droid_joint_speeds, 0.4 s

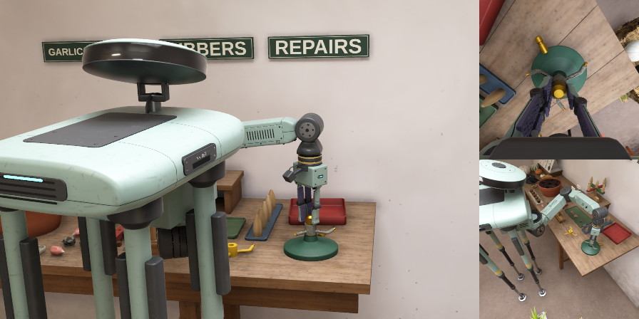R joints -35 107 74 112 68 97 130, 615 -177 102, 0 0 -100, -51 -86 0, 26. Torso joints 594. Base. Camera -980 -735 720, 87 42 -26, 42 -91 -4

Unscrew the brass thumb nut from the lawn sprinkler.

[-0.04, 0.15, 0.09, 0.00, -0.10, -0.14, -1.86, 0.99, -0.001, 0.000, 0.000, 0.000]
